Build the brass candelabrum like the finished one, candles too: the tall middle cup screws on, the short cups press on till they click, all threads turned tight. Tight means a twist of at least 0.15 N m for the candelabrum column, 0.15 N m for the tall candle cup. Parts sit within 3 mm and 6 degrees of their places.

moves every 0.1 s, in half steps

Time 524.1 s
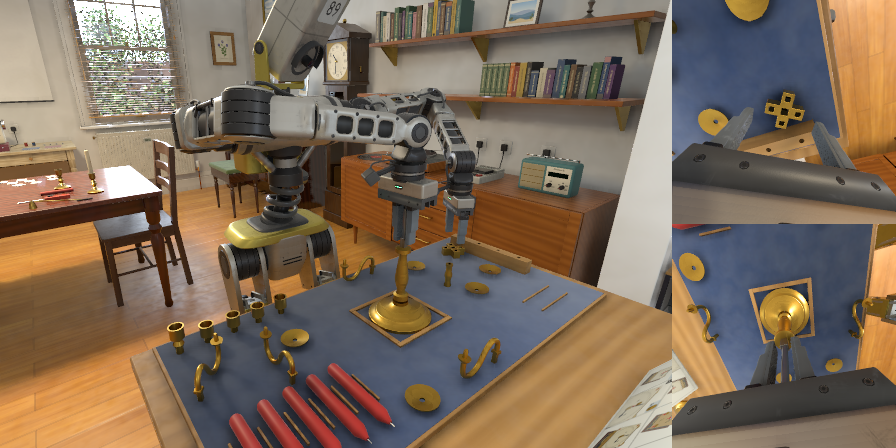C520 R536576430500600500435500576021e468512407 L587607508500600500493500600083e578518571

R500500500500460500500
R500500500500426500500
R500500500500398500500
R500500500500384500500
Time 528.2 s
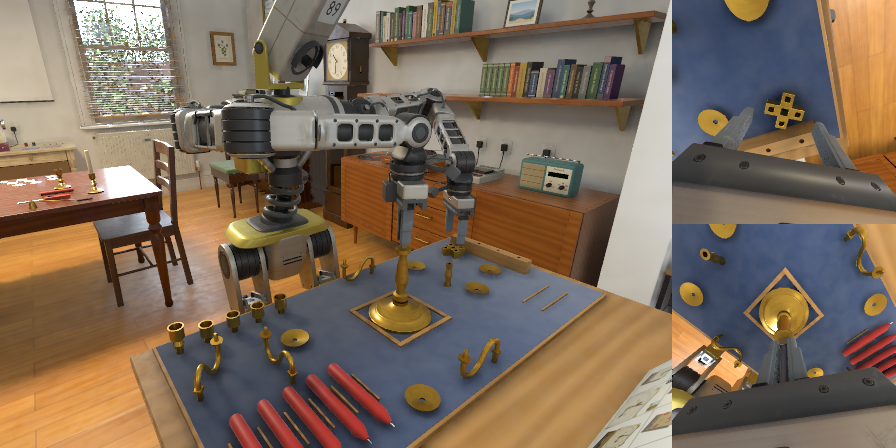C520 R535576430500600500500500400011e468518406 L587607508500600499493500600083e578518571

R502500498498620500500
R502500498498620500500
R502500498498620500500
R502500498498620500500
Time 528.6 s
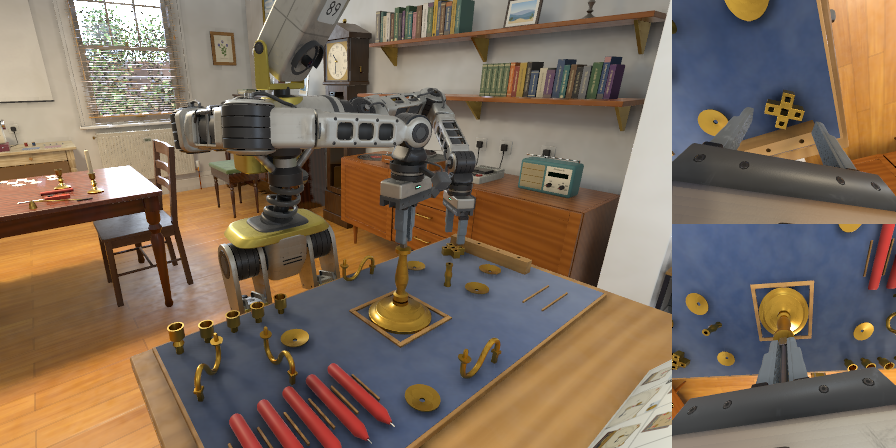C520 R536576430500600500423500436011e468516407 L587607508500600500493500600083e578518571

R502500498498620500500
R500500498498620500500
R500500498498620500500
R500500496498620500500
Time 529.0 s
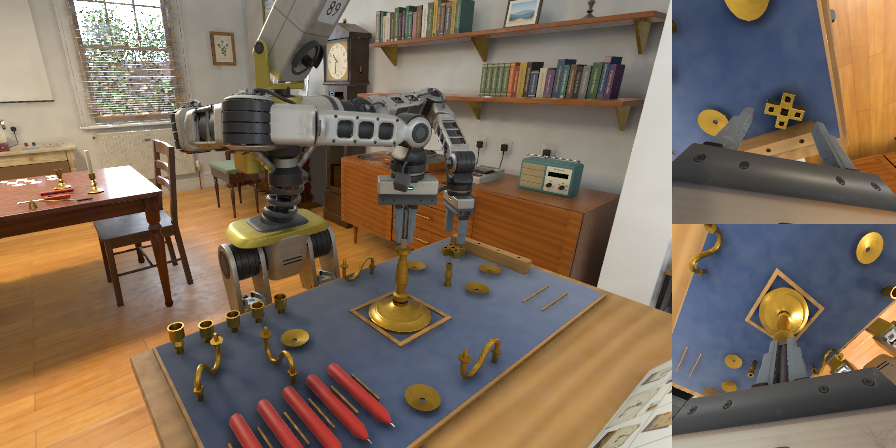C520 R536576430500600500402500518011e468515407 L587607508500600500493500600083e578518571

R500500498498616500500
R500500498498590500500
R500500498498560500510
R500500498500530500500
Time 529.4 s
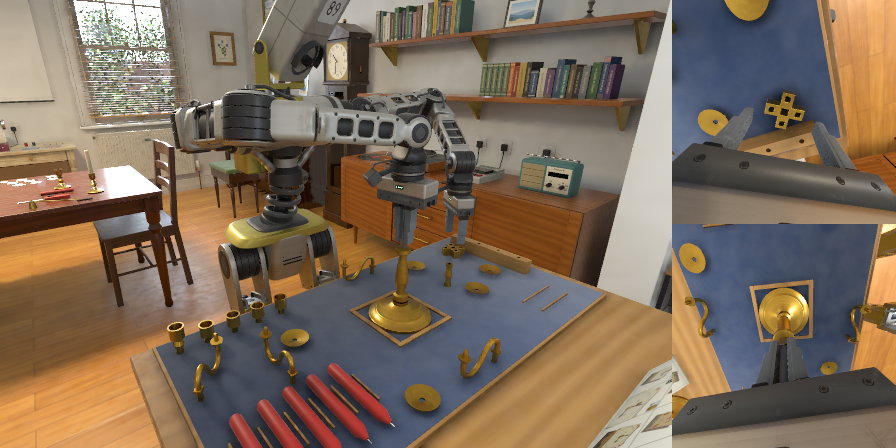C520 R536576430500600500433500575019e468513407 L587607508500600500493500600083e578518571

R500500498500510500500
hold
R500500500500496500500
R500500502500480500500
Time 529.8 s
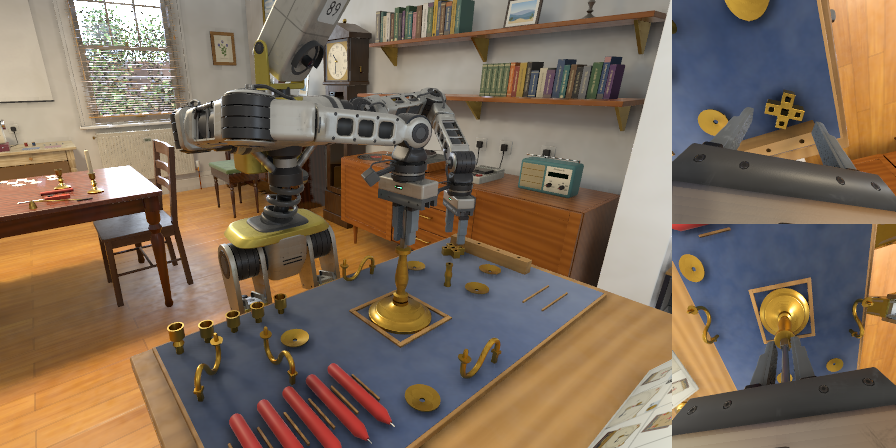C520 R536576430500600500436500577021e468513407 L587607508500600500493500600083e578518571

R500500500500460500500
R500500500500426500500
R500500500500398500500
R500500500500384500500
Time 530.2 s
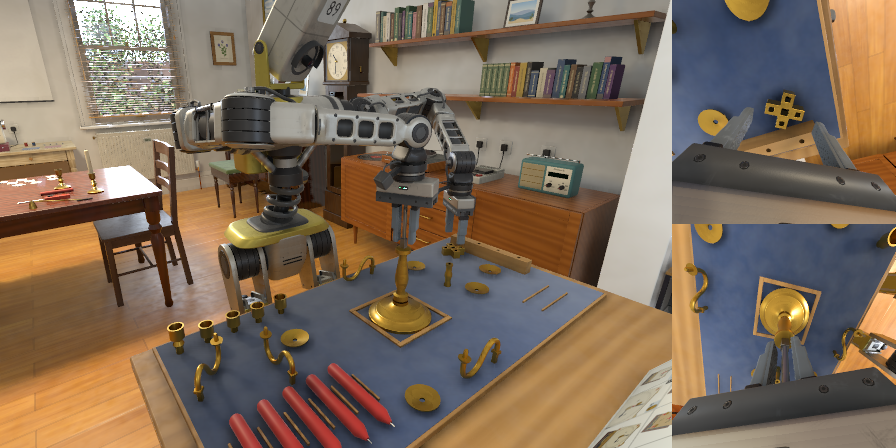C520 R536576430500600500407500537021e468515407 L587607508500600500493500600083e578518571

R500500500500380500500
R500500500500380500500
R500500500500380500500
R500500500500380500500
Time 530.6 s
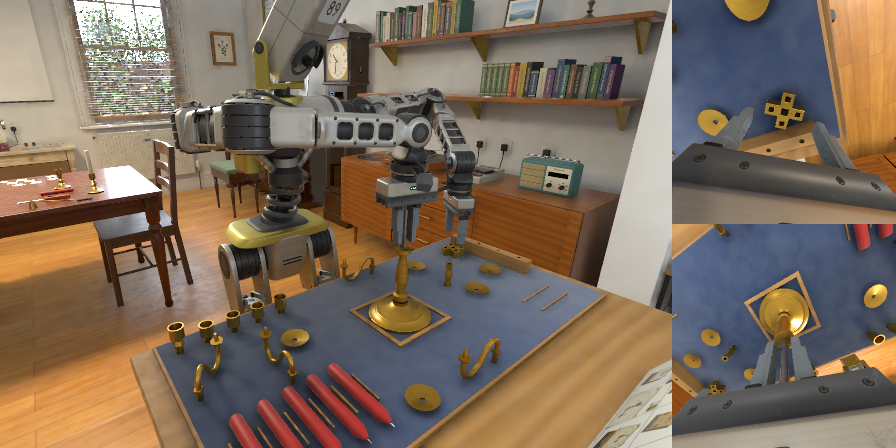C520 R536576430500600500412500452021e468517406 L587607508500600500493500600083e578518571

R500500500500380500500
R500500500500380500500
R500500500500380500500
R500500500500380500500
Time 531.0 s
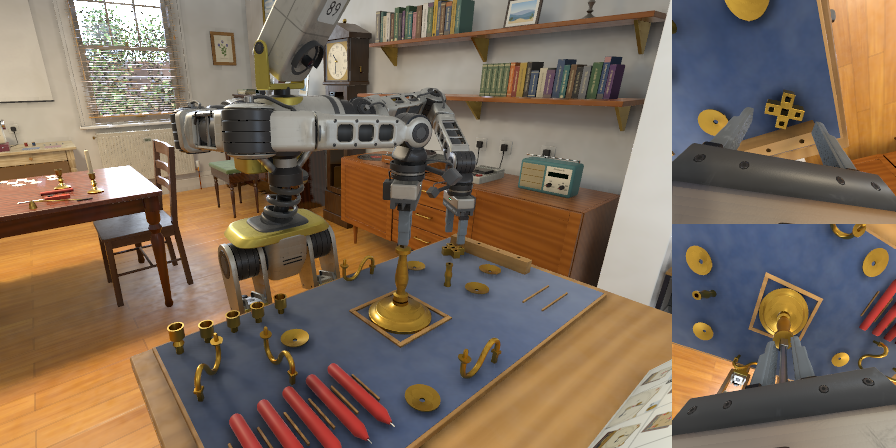C520 R536576430500600500470500405021e468518406 L587607508500600500493500600083e578518571

R500500500500380500500
R500500500500380500500
R500500500500382500500
R500500500500382500500
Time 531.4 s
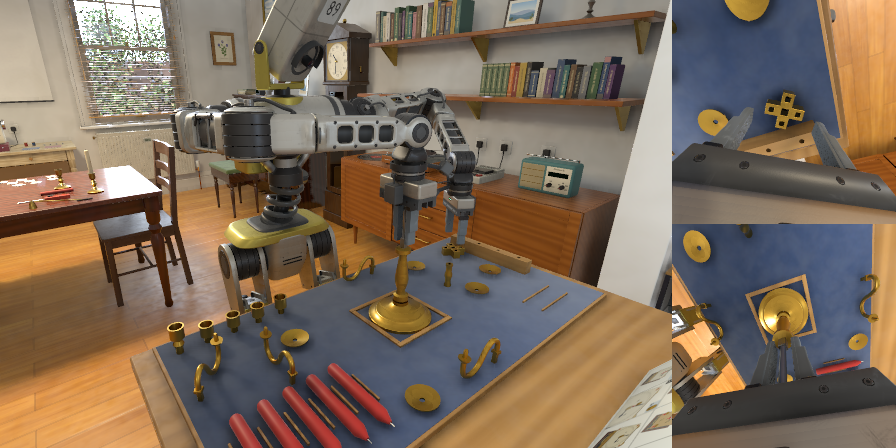C520 R536576430500600500563500422021e468519406 L587607508500600500493500600083e578518571

R500500500500380500500
R500502500500380500500
R500502500500380502500
R500500500500380502500
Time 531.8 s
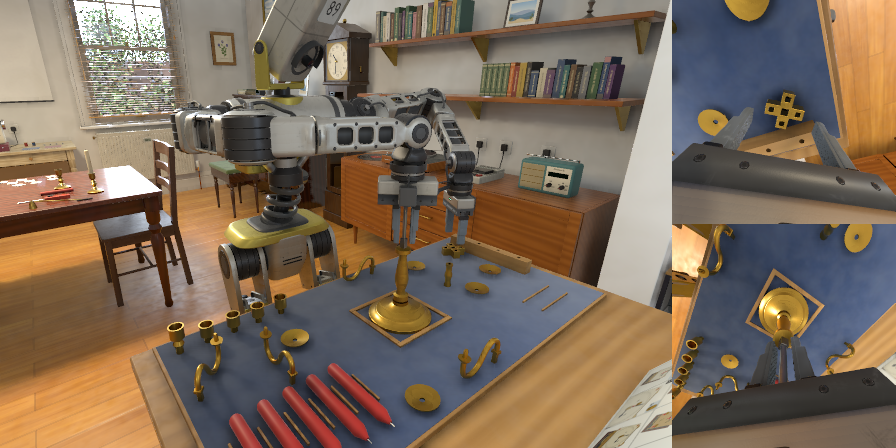C520 R536576430500600500599500487021e468520406 L587607508500600500493500600083e578518571

R500498500500386500500
R500500500500410500500
R500500500500440500479
R500500500500470500500
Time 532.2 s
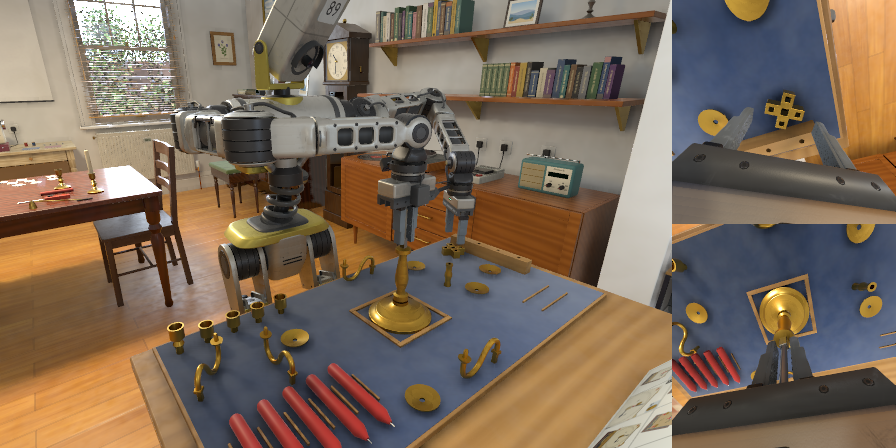C520 R536576430500600500580500560010e468521406 L587607508500600500493500600083e578518571

R500500500500490500500
hold
hold
hold
R500500500500518500500
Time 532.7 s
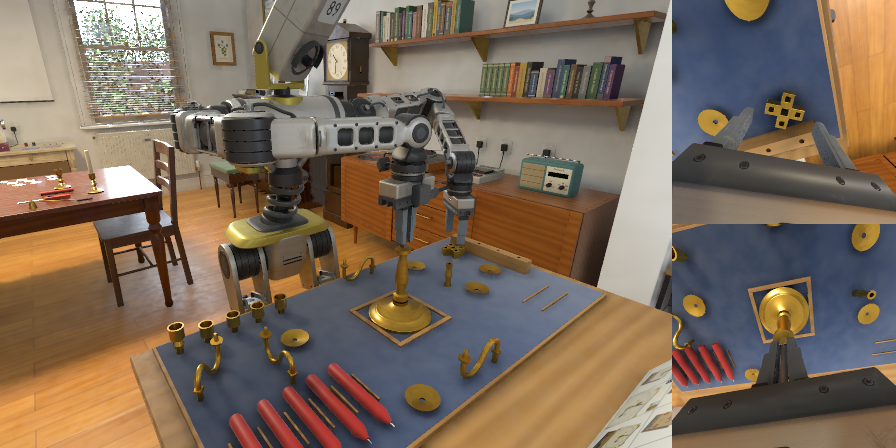C520 R536576430500600500577500563011e468521406 L587607508500600500493500600083e578518571

R500500500500542500500
R500500500500576500500
R500500500500604500500
R500500500500616500500
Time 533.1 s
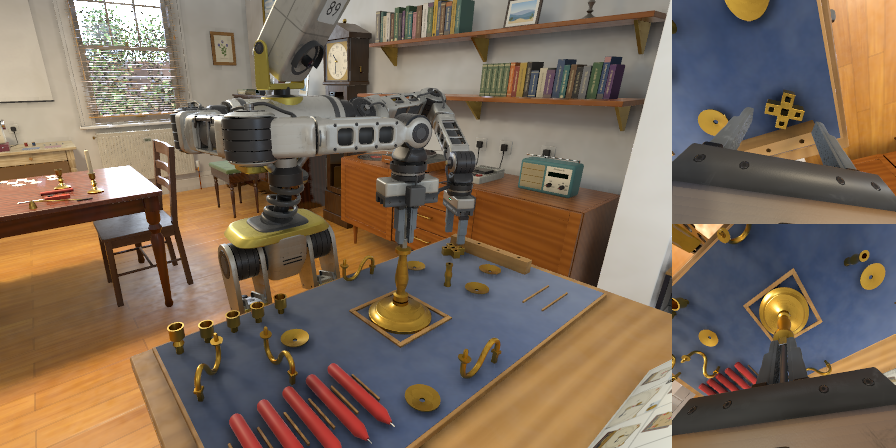C520 R536576430500600500598500517011e468521406 L587607508500600500493500600083e578518571

R500500500500618500500e498490500
R500500500500620500500
R500500500500620500500
R500500500500620500500
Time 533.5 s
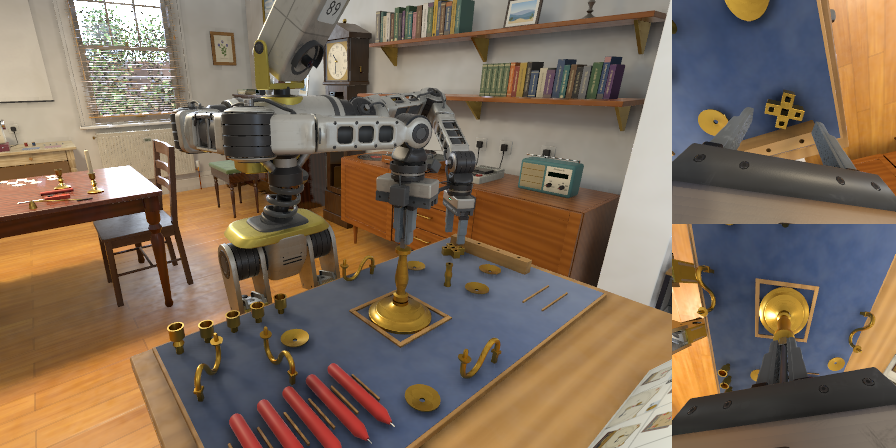C520 R535576430500600500577500436011e468519406 L587607508500600500493500600083e578518571

R502500500498620500500
R502500500498620500500
R502500500498620500500
R502500500500620500500
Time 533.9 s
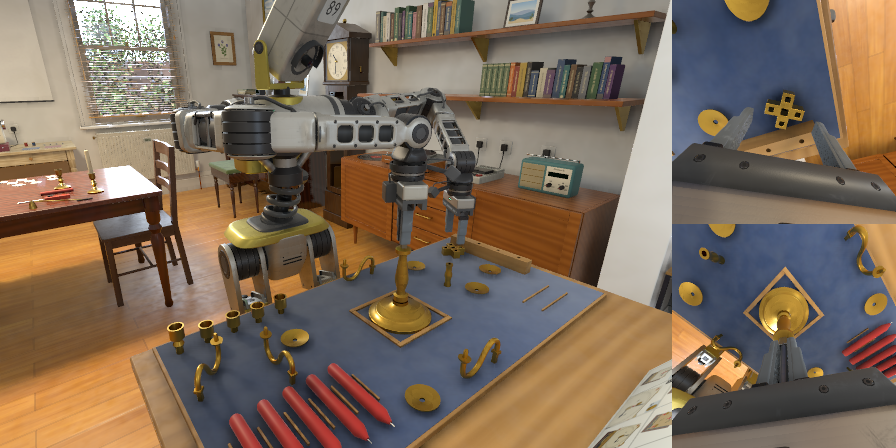C520 R535576430499600500511500401011e468518406 L587607508500600500493500600083e578518571

R502500498500620500500
R502500498498620500500
R502500498498620500500
R502500498498620500500
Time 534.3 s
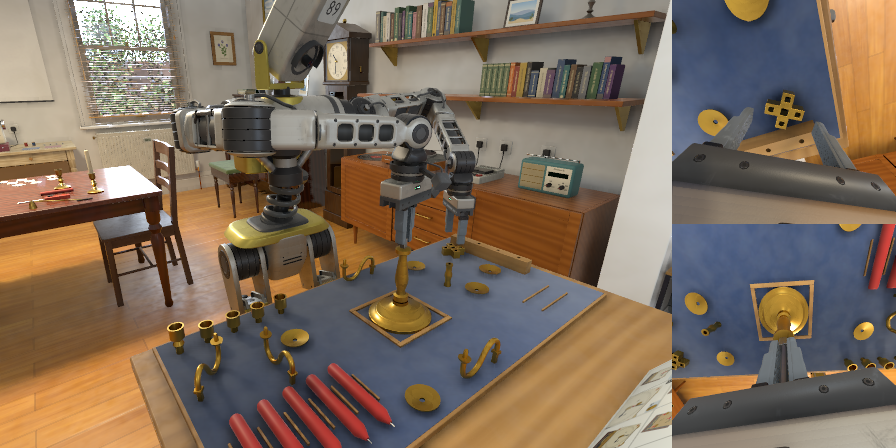C520 R535577430499600501423500436011e468517407 L587607508500600500493500600083e578518571

R502500498498620500500e498484502
R502500498498620500500
R500500498498620500500
R500500496498620500500
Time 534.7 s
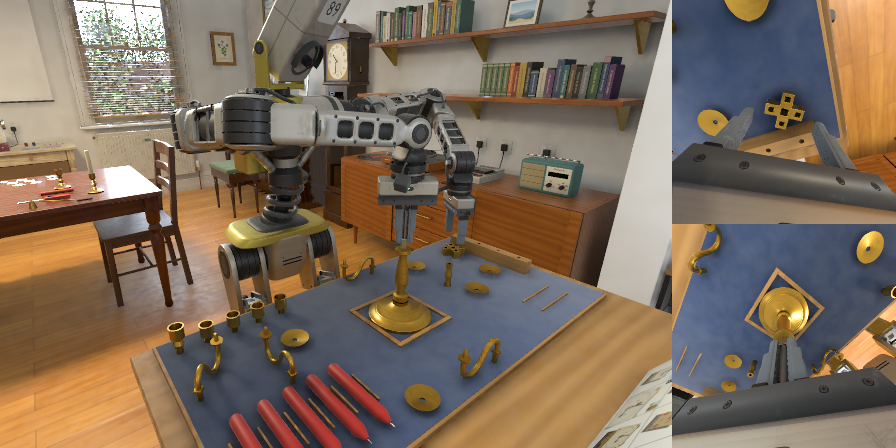C520 R536577430500600501402500518011e468515407 L587607508500600500493500600083e578518571

R500500496498614500500
R500500498498590500500
R500500498498560502510
R500500498500530502500
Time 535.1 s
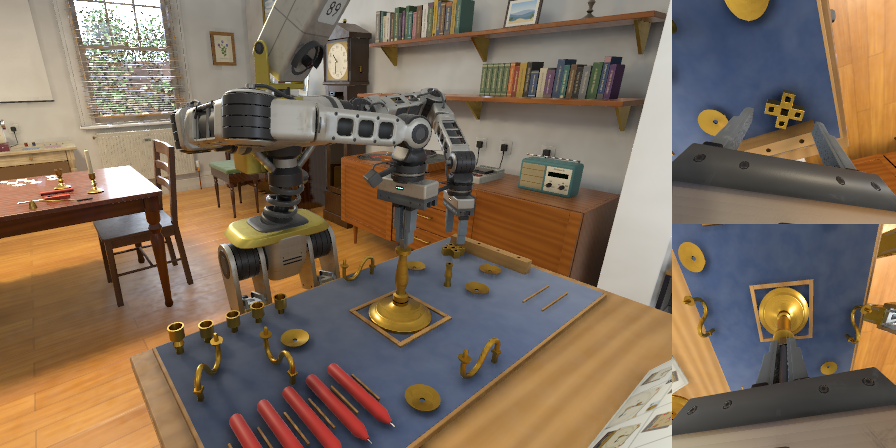C520 R536577430500600500433500574019e468513407 L587607508500600500493500600083e578518571

R500500498500510500500
hold
R498500500500498500500
R498500500500482500500
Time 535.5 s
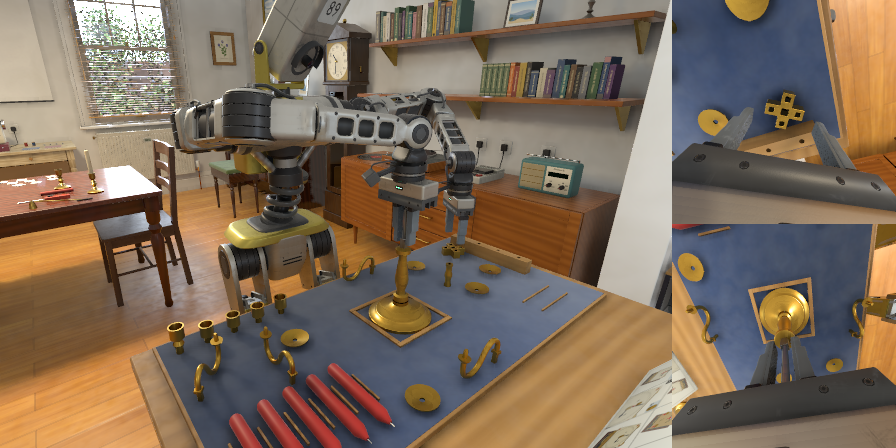C520 R536577430500600500436500577021e468513407 L587607508500600500493500600083e578518571

R500500502500458500500
R500500502500424500500
R500500500500398500500
R500500500500384500500
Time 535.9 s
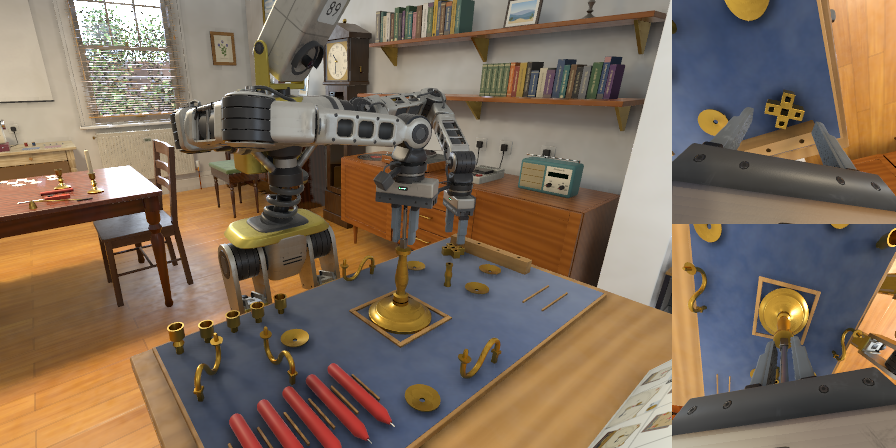C520 R536577430500600500407500537021e468514407 L587607508500600500493500600083e578518571

R500500500500380500500
R500500500500380500500
R500500500500380500500
R500500500500380500500
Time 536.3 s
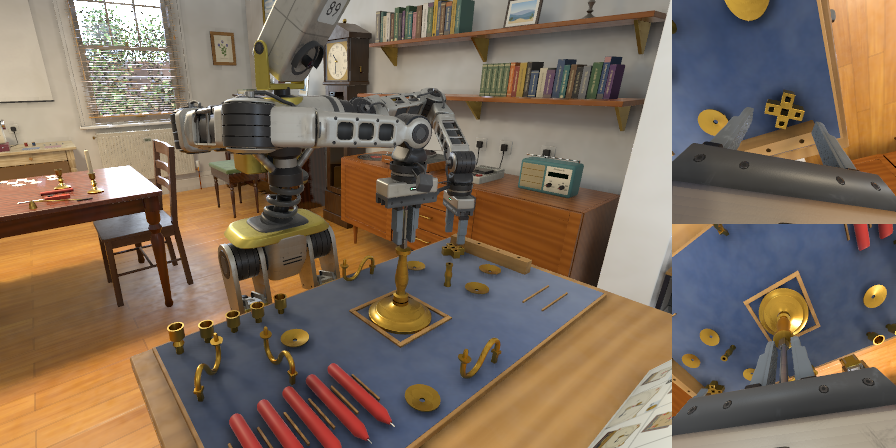C520 R536577430500600500412500452021e468516407 L587607508500600500493500600083e578518571

R500500500500380500500
R500500500500382500500
R500500500500382500500
R500500500500380500500
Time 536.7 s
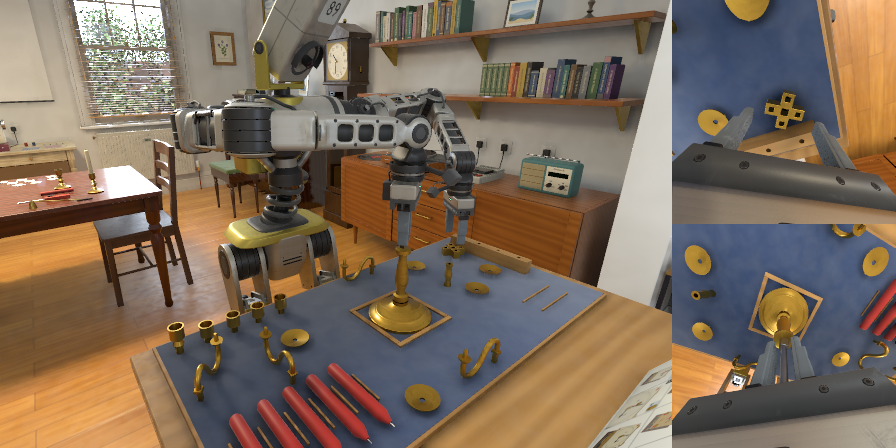C520 R536577430500600500480500402021e468518406 L587607508500600500493500600083e578518571

R500500500502380500500
R500500498502380500500
R500500498500380500500
R500500500500380500500
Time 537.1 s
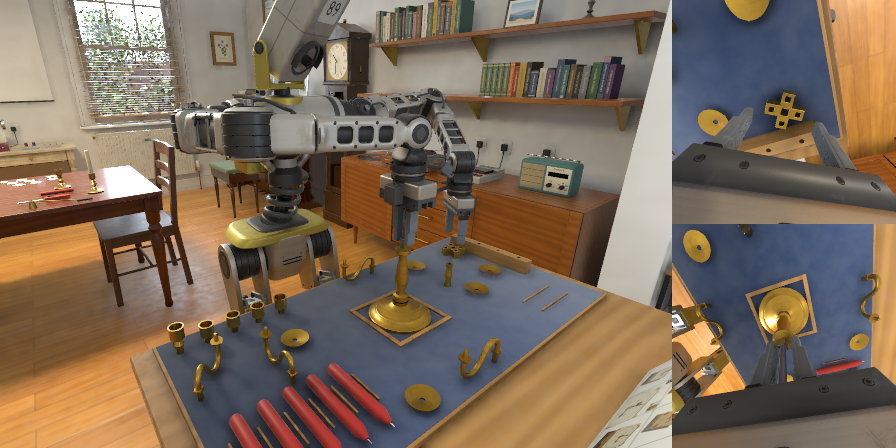C520 R536577430500600500563500422021e468519406 L587607508500600500493500600083e578518571

R500500502500380500500
R500500500500380500500
R500500500500380500500
R500500500500380500500
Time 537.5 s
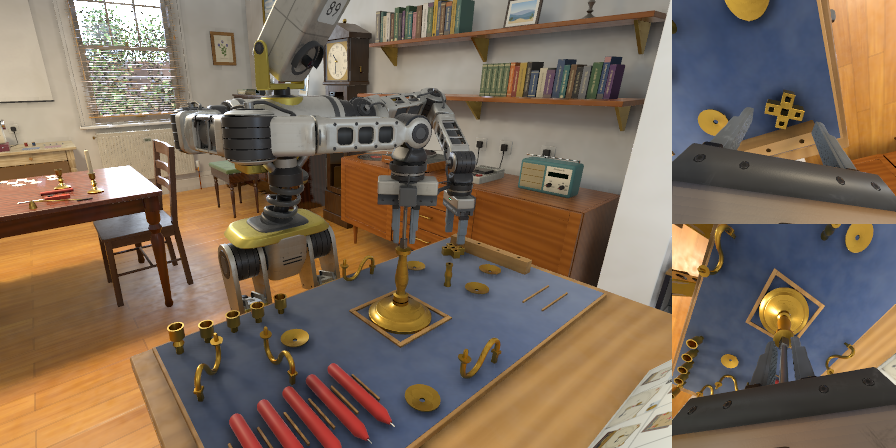C520 R536576430500600500600500499021e468520406 L587607508500600500493500600083e578518571

R500500500500386500500
R500500500500410500500
R502500500500440500479
R502500500500470500500
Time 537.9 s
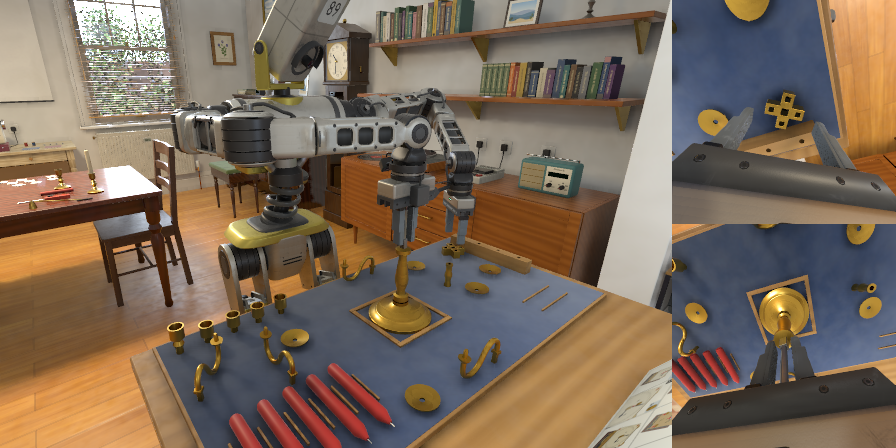C520 R536577430500600500580500560015e468521406 L587607508500600500493500600083e578518571

R500500500
hold
hold
hold
R500500498500518500500
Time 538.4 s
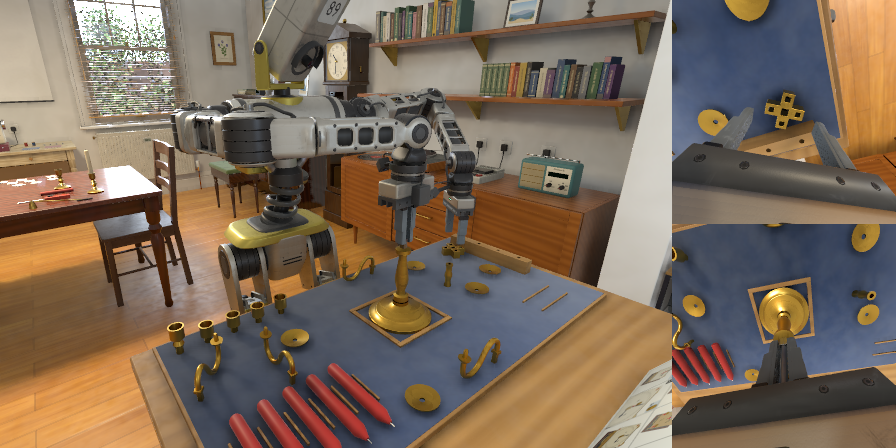C520 R536577430500600500578500563011e468521406 L587607508500600500493500600083e578518571

R500500498500542500500
R500500498500576500500
R500500498500604500500
R500500500500616500500
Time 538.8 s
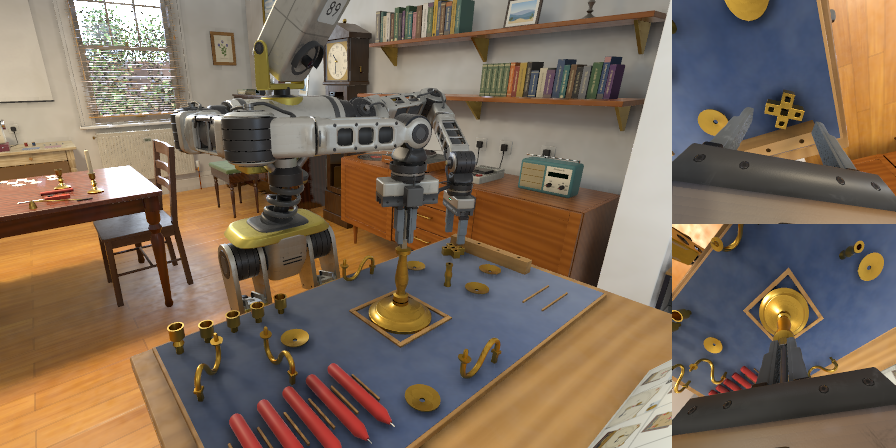C520 R536577430500600500598500518011e468521406 L587607508500600499493500600083e578518571

R500500500500620500500
R500500500500620500500
R500500500498620500500e502488502
R500500498498620500500
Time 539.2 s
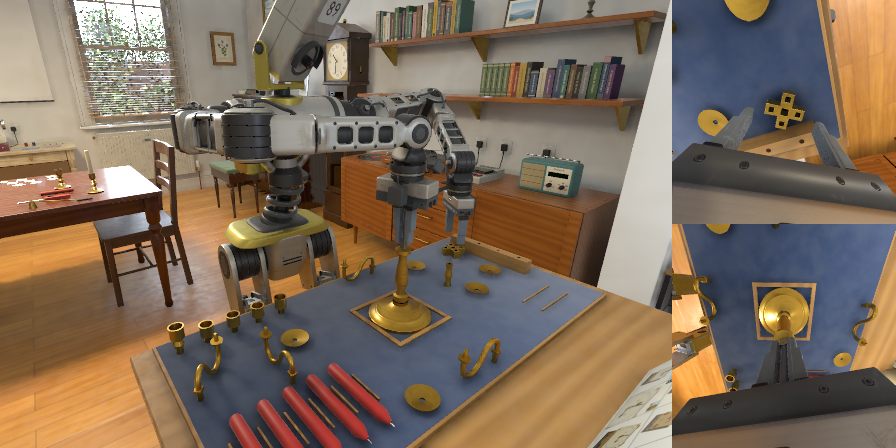C520 R536577430500600500569500428011e468519406 L587607508500600500493500600083e578518571

R500500498500620500500
R500500498500620500500
R500500500500620500500
R500500498500620500500
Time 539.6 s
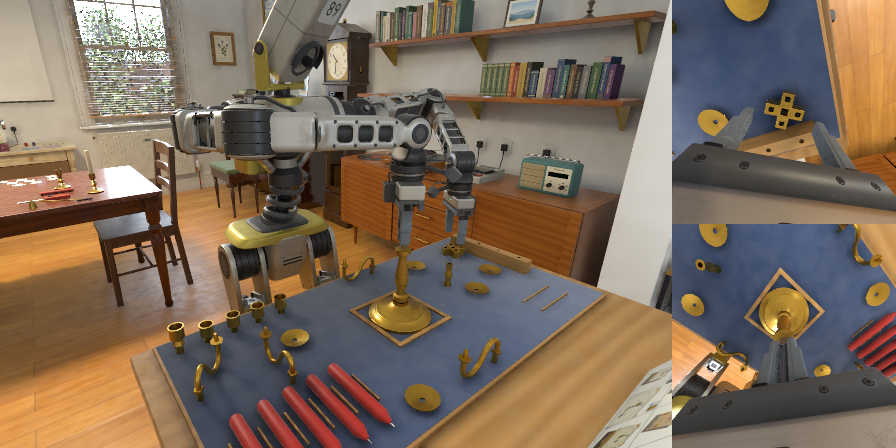C520 R536577430500600500489500401011e468518406 L587607508500600500493500600083e578518571

R500500498500620500500
R500500498498620500500
R500500498498620500500
R500500498500620500500
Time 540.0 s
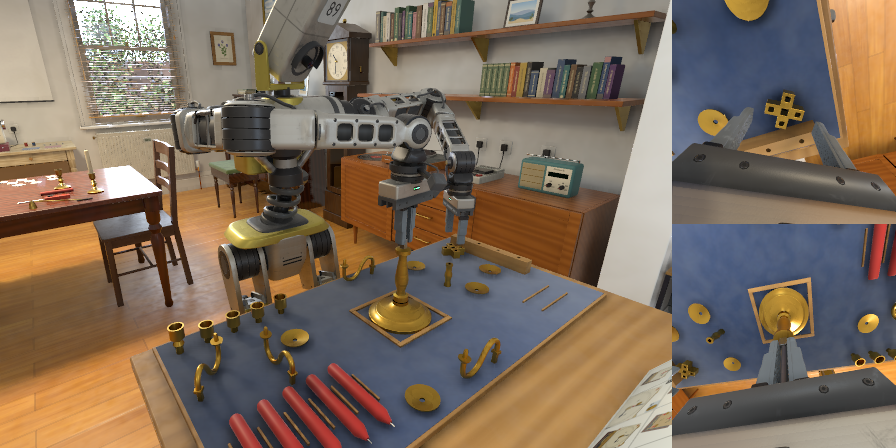C520 R536577430500600500417500444011e468517406 L587607508500600499493500600083e578518571

R500500498500620500500
R500500498500620500500
R500500498500620502500
R500500498500620502500
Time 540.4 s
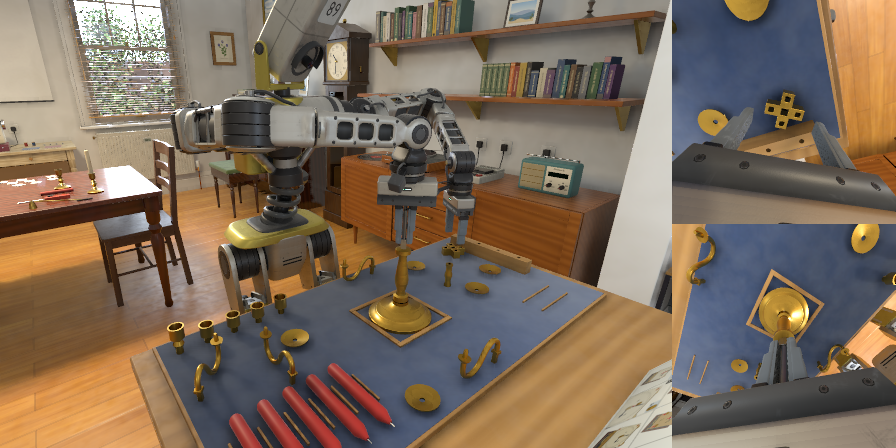C520 R536577430500600501404500528011e468516407 L587607508500600500493500600083e578518571

R500500498498614500500e504484504
R500500498498590500500
R500500498498560500510
R500500498500530500500
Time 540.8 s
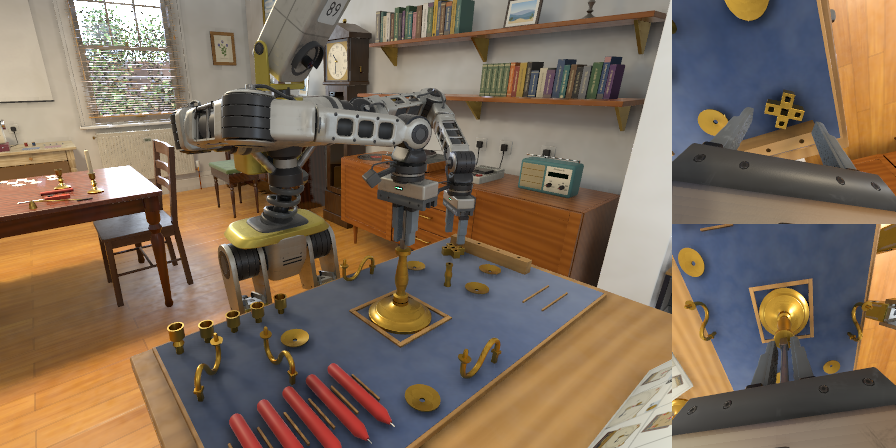C520 R536577430500600500435500576021e468513407 L587607508500600500493500600083e578518571

R500500500500510500500
hold
R500500502500496502500
R500500500500480502500
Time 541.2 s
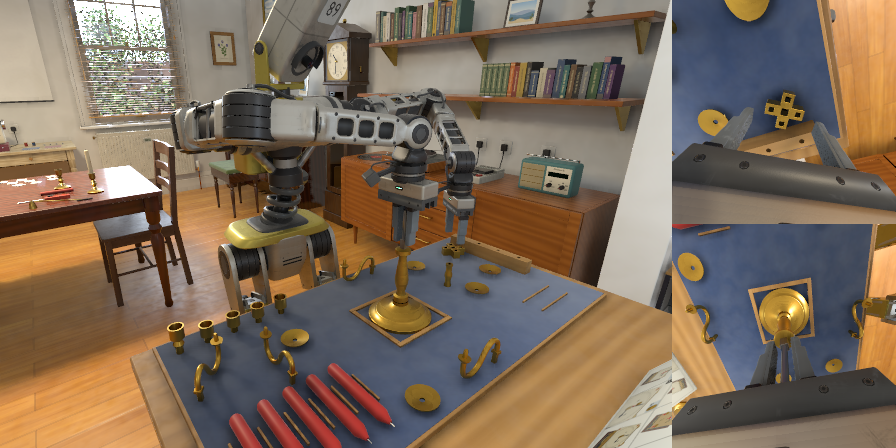C520 R536577430500600500435500576021e468513407 L587607508500600500493500600083e578518571

R500500500500460500500
R500500500500426500500
R500500500500398500500
R500500500500384500500
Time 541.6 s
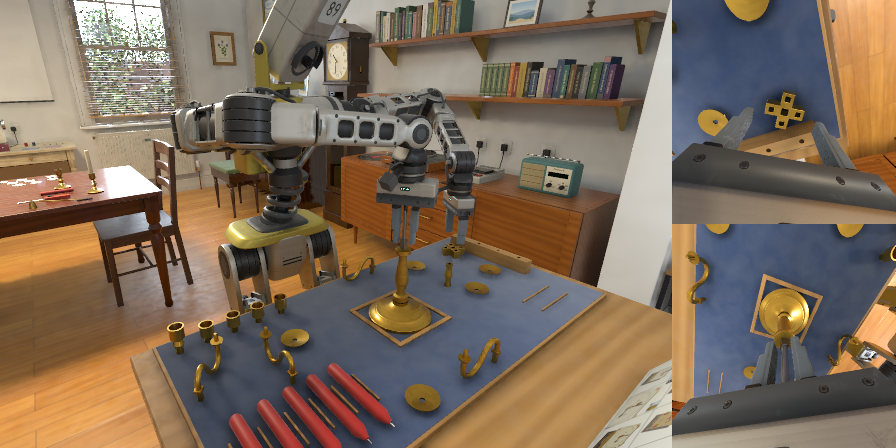C520 R536577430500600500407500537021e468515407 L587607508500600500493500600083e578518571

R500500500500380500500
R500500500502380500500
R500500500502380500500
R500500500500380500500
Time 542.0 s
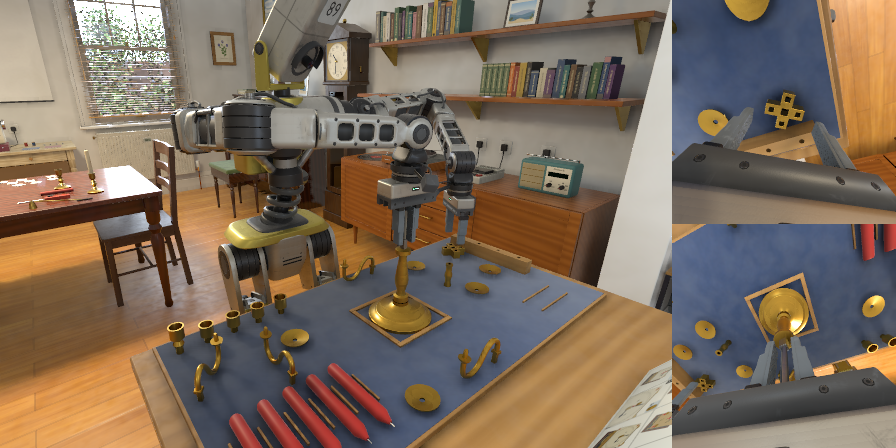C520 R536577430500600500418500443021e468517407 L587607508500600500493500600083e578518571

R500500500500380500500
R500500500500380500500
R500500500500380500500
R500500500500380500500
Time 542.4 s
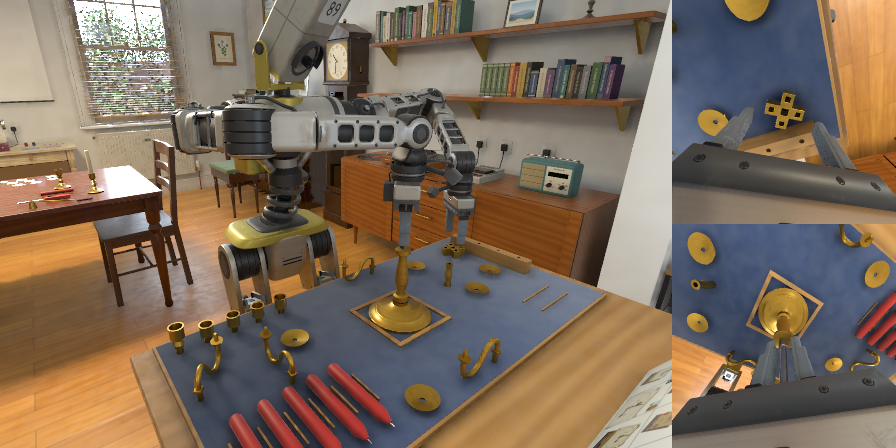C520 R536577430500600500481500402021e468518407 L587607508500600500493500600083e578518571

R500500500502380500500
R500502500502380500500
R500500500500382500500
R500500500500382500500
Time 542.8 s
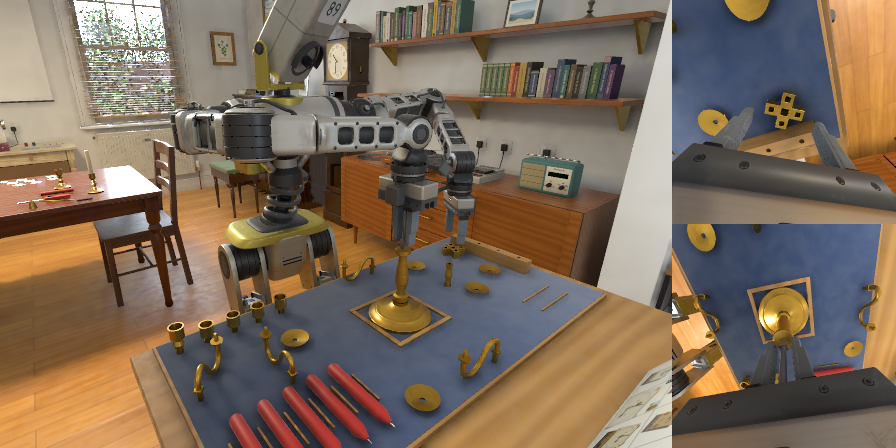C520 R536577430500600500563500422021e468519406 L587607508500600500493500600083e578518571

R500500500500380500500
R500500500500380500500
R500500500500380500500
R500500500500380500500
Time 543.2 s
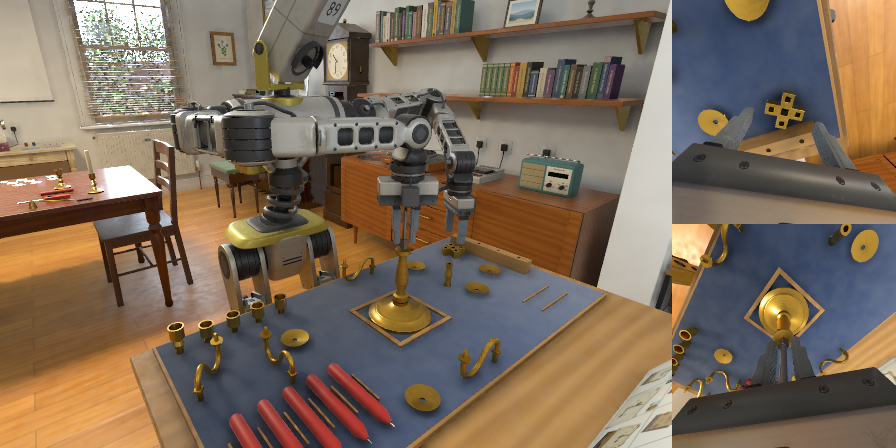C520 R536577430500600500600500509021e468520406 L587607508500600500493500600083e578518571

R500500500500386500500
R500500500500410502500
R500500500500440502479
R500500500500470500500
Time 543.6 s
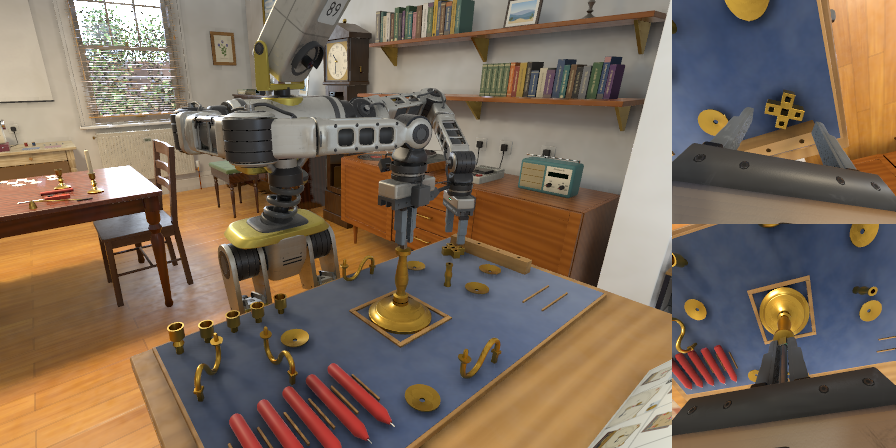C520 R536577430500600500578501562010e468521406 L587607508500600500493500600083e578518571

hold
hold
hold
hold
R500500500500518500500
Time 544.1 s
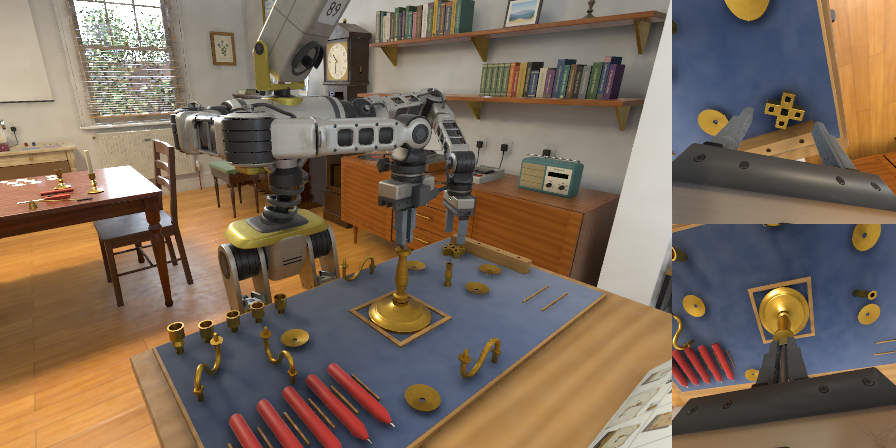C520 R536577430500600500577500563011e468521406 L587607508500600500493500600083e578518571

R500500500500542500500
R500500500500576500500
R500500500500602500500
R500500500500616500500
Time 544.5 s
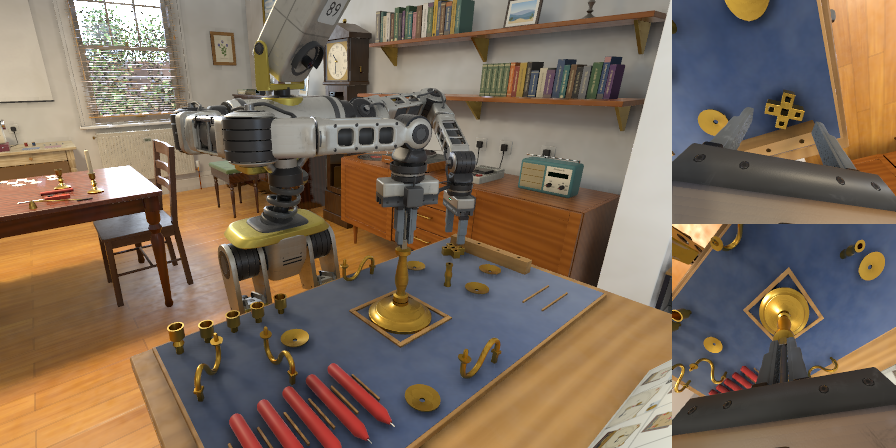C520 R536577430500600500600500507011e468521406 L587607508500600500493500600083e578518571

R500500500500620500500
R500500500500620500500e498490500
R500500500500620500500
R500500500500620500500
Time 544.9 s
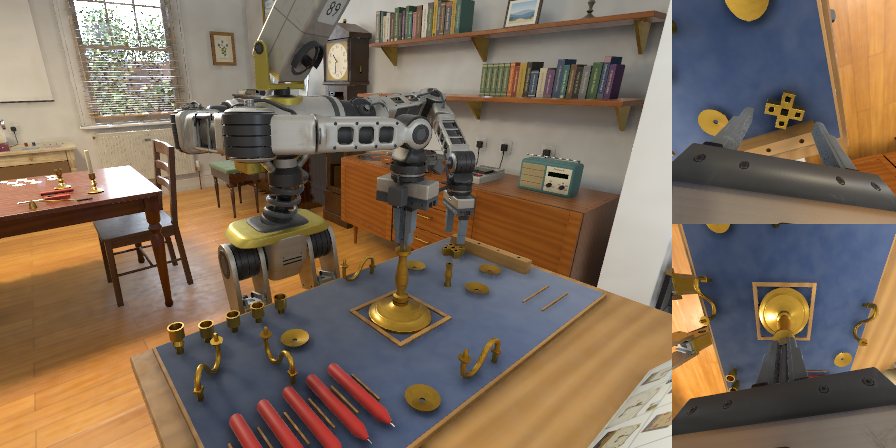C520 R536577430500600500569501428011e468519406 L587607508500600500493500600083e578518571

R500500500498618500500
R500500500498618500500
R502500498498620500500
R502500498500620500500
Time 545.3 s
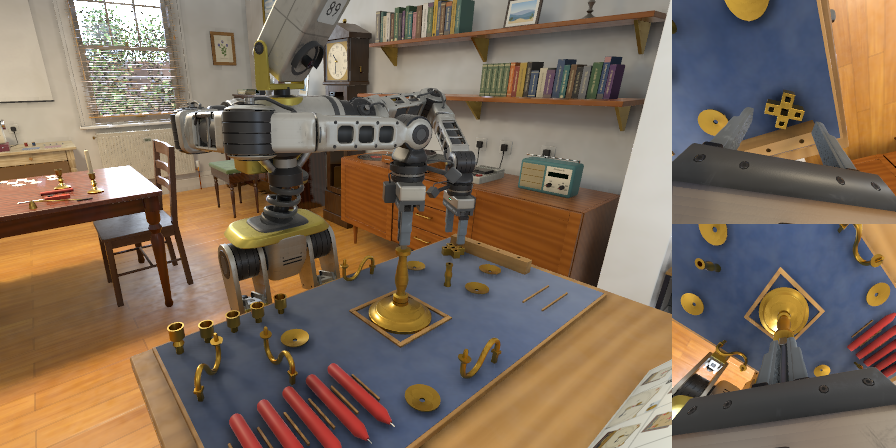C520 R535577430499600500490500401011e468518406 L587607508500600500493500600083e578518571

R502500498498620500500
R502500498498620500500
R502500498498620500500
R500500498498620500500
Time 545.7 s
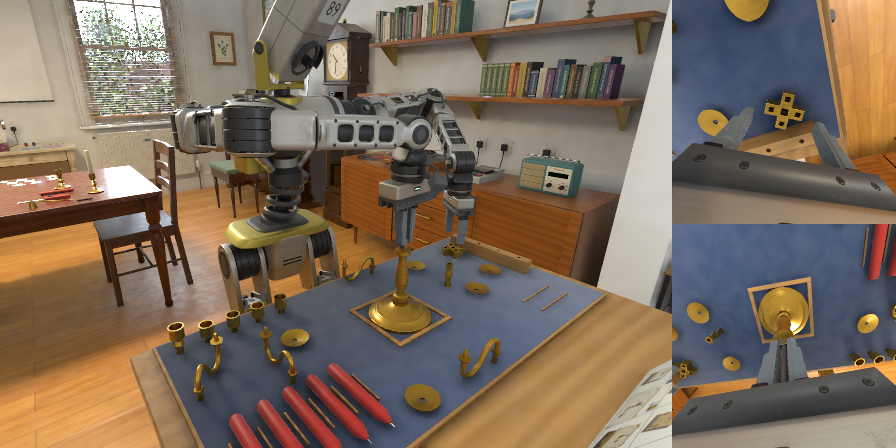C520 R536577430499600501417500444011e468517407 L587607508500600500493500600083e578518571

R500500498498620500500
R500500498498620500500
R500500498498620500500
R500500498498620500500e500486502
